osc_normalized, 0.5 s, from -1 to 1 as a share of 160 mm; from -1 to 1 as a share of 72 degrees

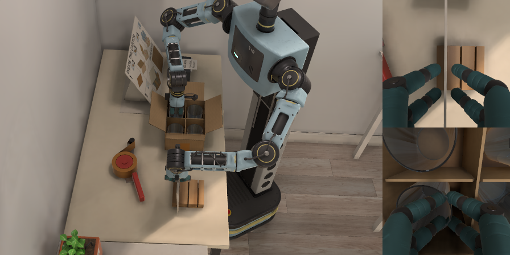R 325 -159 105, -1 -2 -100, 48 88 -2, 0, tips 18 -7 130, 19 8 131, -19 7 130, -19 -8 130. L 492 179 161, -21 -27 -94, -87 50 5, 12, tips 18 14 131, 19 -14 131, -19 -14 131, -19 14 131. Base. Camera 980 1014 1609, -34 -54 -77, -88 48 6

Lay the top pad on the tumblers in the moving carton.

[0.002, -0.002, -0.001, 0.000, 0.000, 0.000, 0.99, -0.006, -0.130, 0.064, 0.006, 0.191, 0.125, 0.000, 0.180, 0.114, 0.006, -0.179, 0.107, 0.000, 0.000, 0.000, 0.000, 0.000, 0.000, 0.96, 0.000, -0.036, 0.000, 0.000, 0.021, 0.007, 0.000, 0.032, 0.000, 0.000, -0.027, 0.001, 0.000, 0.000, 0.000]
